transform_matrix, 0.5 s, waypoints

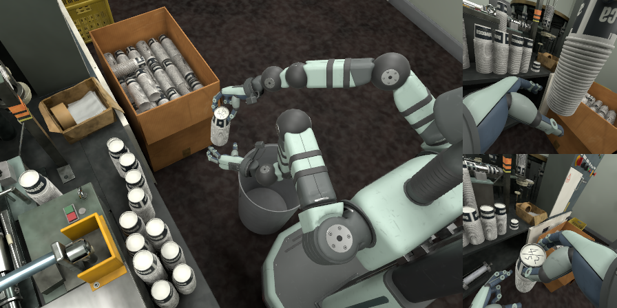R 567 200 850, -17 47 -86, 94 34 0, 42, tips 14 12 104, 20 66 105, 5 66 105, -9 36 47. L 536 213 692, 88 -23 -42, -26 -97 -1, 79, tips 12 7 104, 20 -83 106, 5 -85 105, -9 -34 55. Camera 28 545 1726, 40 -29 -87, -51 -86 5
right matrix: -0.295 0.940 -0.171 0.567 0.813 0.341 0.472 0.200 0.502 0.000 -0.865 0.850; gripper: 0.042; thumb: 0.014 0.012 0.104; index: 0.020 0.066 0.105; middle: 0.005 0.066 0.105; ring: -0.009 0.036 0.047
left matrix: 0.402 -0.257 0.879 0.536 -0.117 -0.966 -0.228 0.213 0.908 -0.011 -0.419 0.692; gripper: 0.079; thumb: 0.012 0.007 0.104; index: 0.020 -0.083 0.106; middle: 0.005 -0.085 0.105; ring: -0.009 -0.034 0.055

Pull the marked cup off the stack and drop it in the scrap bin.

right matrix: -0.295 0.940 -0.171 0.566 0.813 0.341 0.472 0.200 0.502 0.000 -0.865 0.851; gripper: 0.027; thumb: 0.014 0.028 0.102; index: 0.019 0.057 0.104; middle: 0.005 0.058 0.104; ring: -0.009 0.037 0.047
left matrix: 0.402 -0.256 0.879 0.534 -0.117 -0.967 -0.228 0.214 0.908 -0.011 -0.418 0.738; index: 0.020 -0.086 0.105
